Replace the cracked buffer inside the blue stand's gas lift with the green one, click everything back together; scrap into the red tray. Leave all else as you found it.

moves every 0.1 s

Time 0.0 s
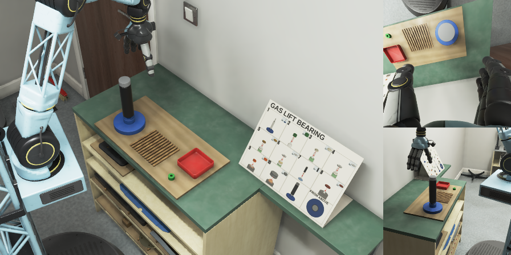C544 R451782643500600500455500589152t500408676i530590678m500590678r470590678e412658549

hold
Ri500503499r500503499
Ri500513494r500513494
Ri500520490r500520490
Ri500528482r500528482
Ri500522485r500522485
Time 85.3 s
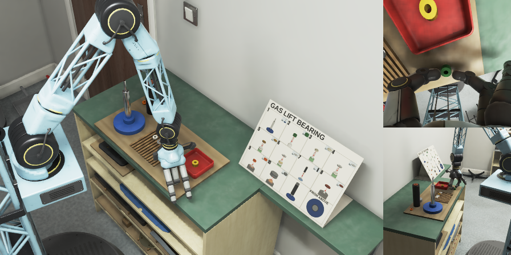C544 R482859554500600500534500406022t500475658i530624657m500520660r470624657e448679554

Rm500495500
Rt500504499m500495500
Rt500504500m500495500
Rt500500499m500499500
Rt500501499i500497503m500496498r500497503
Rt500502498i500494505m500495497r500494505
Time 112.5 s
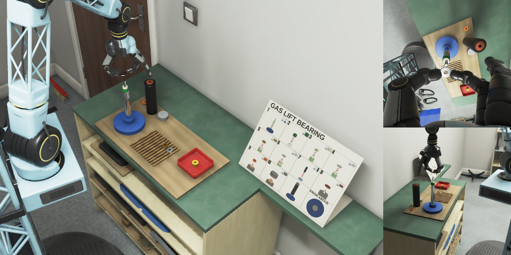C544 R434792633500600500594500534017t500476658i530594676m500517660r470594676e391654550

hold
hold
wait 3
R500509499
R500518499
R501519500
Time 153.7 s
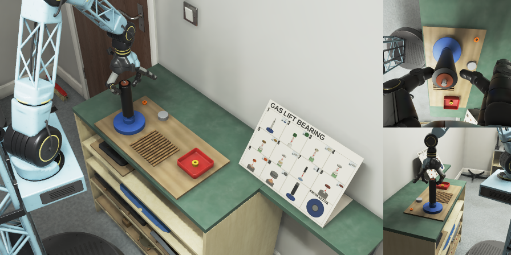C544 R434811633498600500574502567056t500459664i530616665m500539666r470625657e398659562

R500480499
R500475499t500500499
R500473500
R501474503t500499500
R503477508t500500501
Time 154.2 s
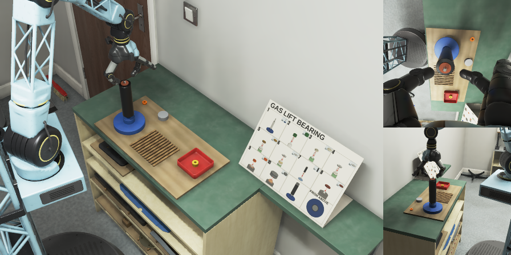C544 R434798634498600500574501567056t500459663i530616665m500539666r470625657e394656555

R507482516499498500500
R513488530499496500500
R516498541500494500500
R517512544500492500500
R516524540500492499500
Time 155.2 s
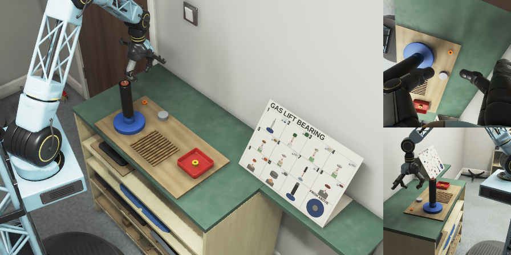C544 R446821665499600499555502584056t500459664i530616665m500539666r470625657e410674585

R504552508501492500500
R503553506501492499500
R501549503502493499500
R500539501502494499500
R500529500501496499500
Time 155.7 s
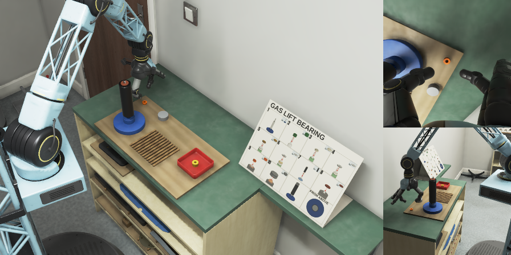C544 R448846668500600500543501590056t500459664i530616665m500539666r470625657e419688598

R499519500
R499512499
R500506499
R500504499
hold
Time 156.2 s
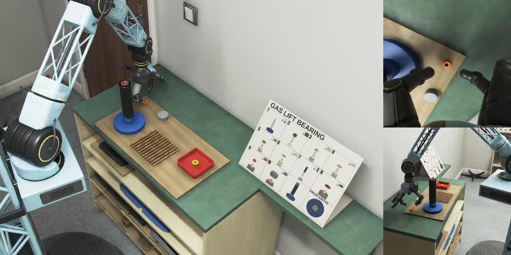C544 R447851668500600500543500590056t500459664i530616665m500539666r470625657e420692601

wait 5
R500500500
hold
hold
R500505500t500503495i500509492m500497496
R500509500t500505494m500495494
R500511501
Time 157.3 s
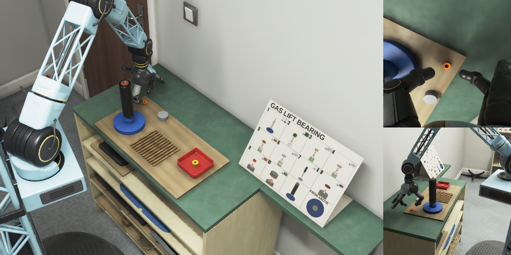C544 R447853668500600500543500590050t500462661i530619662m500536663r470625657e421693602

R500509501m500496497
R500508500m500496499
R500508500t500501500m500495500
R500507500t500502500m500495500
R500506500t500503501m500495500
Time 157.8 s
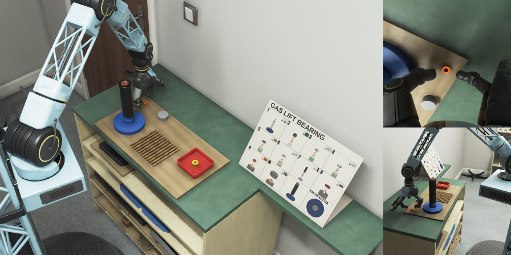C544 R447858668500600500543500590041t500465658i530620661m500529660r470625657e421696604

R500505500t500503500m500495500
R500504500t500505500m500495500
R500503500t500506500m500495500
R500502500m500495500
R500502500t500504500m500495500
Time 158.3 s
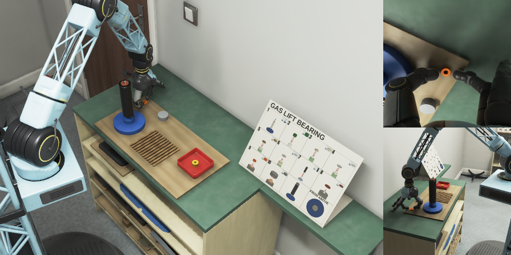C544 R447860668500600500543500590028t500471658i530620661m500522660r470625657e422697605

Rt500504500m500495500
Rt500504500m500495500
Rt500504500m500495500
Rt500505500m500495500
Rt500505500m500495500
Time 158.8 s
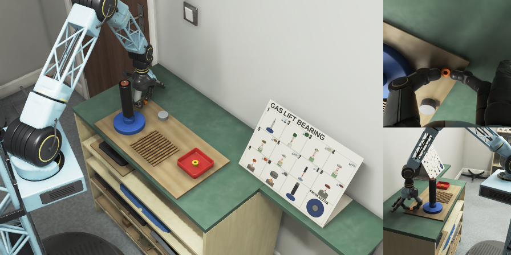C544 R447860668500600500543500590017t500475658i530620661m500516660r470625657e422698605

Rt500505499m500495500
Rt500501499i500504496m500498499
Rt500502497i500502498m500495496r500497502
Ri500499501r500494505
Rt500504498i500498501m500494497r500493506
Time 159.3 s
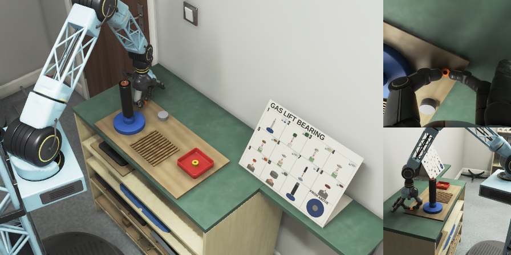C544 R447860668500600500543500590013t500477658i530618663m500513659r470621660e422697605

Ri500498502m500494498r500492506
Rt500505498i500496503m500493497r500492506
Rt500506498i500492506m500492497r500492506
Rm500491496r500492505
Ri500493505r500492505
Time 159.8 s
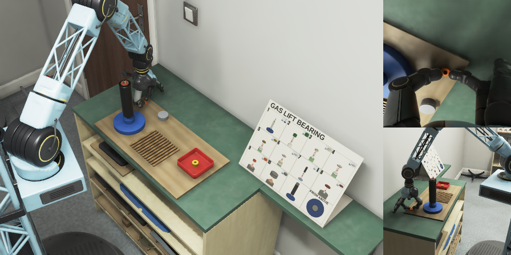C544 R447860668500600500543500590012t500477658i530611668m500513660r470610668e422697605

Ri500495503r500492505
R500497500i500496502r500492505
R500494500i500497502r500492504
R500494500i500495503r500495502
R500496500
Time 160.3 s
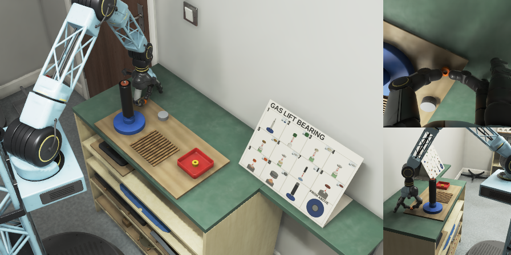C544 R447858668500600500543500590012t500477658i530604672m500513660r470598675e421696605

R500490500i500498501r500496501
R500480499i500499500
R499466497500503500500
R498455496500506500500i500498501
R497448494500507500500i500496502
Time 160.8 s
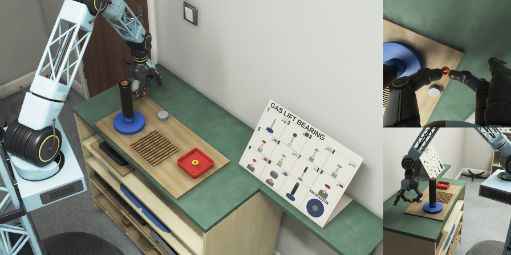C544 R447842667500600501548499588012t500477659i530601674m500513660r470594676e418687598

R497446491499508500500
R496447488499508501500
R494448485499508501500
R493449480499508500500i500498501
R492451477499508500500
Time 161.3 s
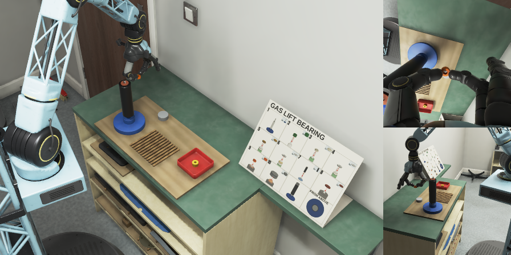C544 R444814659500600500560499580012t500477658i530598675m500513660r470594676e408671581

R490454474499508501500
R489456470499508501500
R487459466499508500500
R485464463499508500500
R487475465499507500500
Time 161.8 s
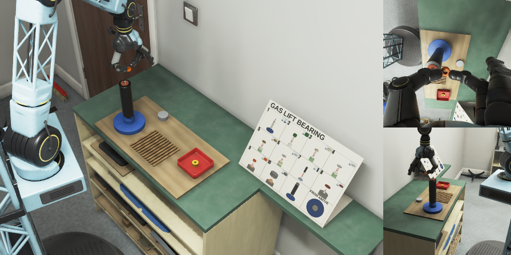C544 R437792641500600501572499570012t500477658i530597676m500513660r470594676e396657558

R489485471499505501500
R492495480499503501500
R495501487
R498504493
R499504497
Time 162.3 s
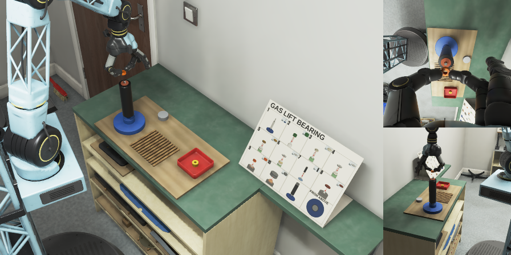C544 R434791633500600500574500567012t500477658i530597676m500513660r470594676e391654549

R500503499
hold
hold
hold
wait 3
R500508500
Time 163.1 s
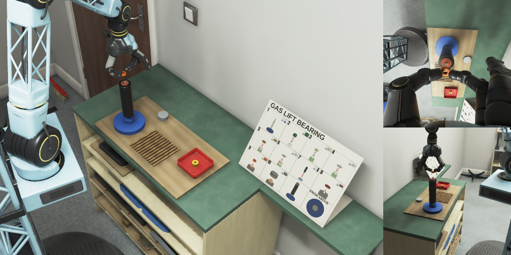C544 R434791633500600500574500567012t500477658i530597676m500513660r470594676e391654550

R500517500
R500518500
R500513500
R500508499
R500506500
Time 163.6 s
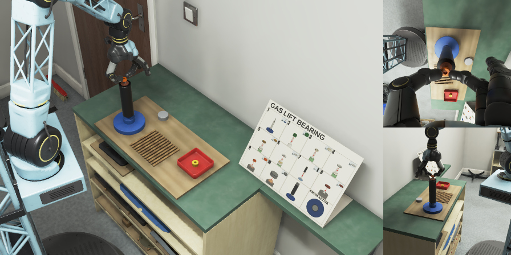C544 R434799633500600500574500567012t500477658i530597676m500513660r470594676e394655554

R500505500
R500505500
hold
R500501500
hold
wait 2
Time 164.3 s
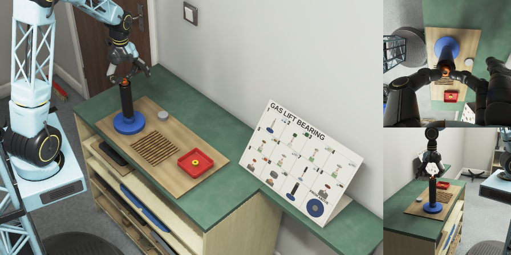C544 R434801633500600500574500567012t500477658i530597676m500513660r470594676e394656555

R500502499
R500505499
R500506500
R500506500
R500508500
